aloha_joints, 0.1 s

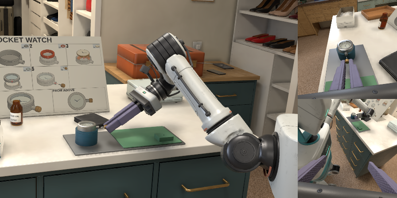R joints 127 63 -66 101 -28 93 -18, 275 -155 290, -2 75 -66, 100 0 -3, 128. L joints -26 138 2 95 -86 99 134, 335 615 51, -41 71 -57, 87 50 0, 11. Torso joints 204. Base. Camera -938 374 527, 96 9 -28, 12 -99 7
[-0.453, 2.415, 0.043, 1.664, -1.509, 1.729, 2.337, 0.09, 2.211, 1.093, -1.149, 1.769, -0.489, 1.627, -0.308, 1.00, 0.204, 0.000, 0.000, 0.000]

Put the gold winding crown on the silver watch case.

[-0.445, 2.409, 0.033, 1.660, -1.513, 1.730, 2.332, 0.00, 2.212, 1.093, -1.149, 1.769, -0.488, 1.627, -0.308, 1.00, 0.204, 0.000, 0.000, 0.000]
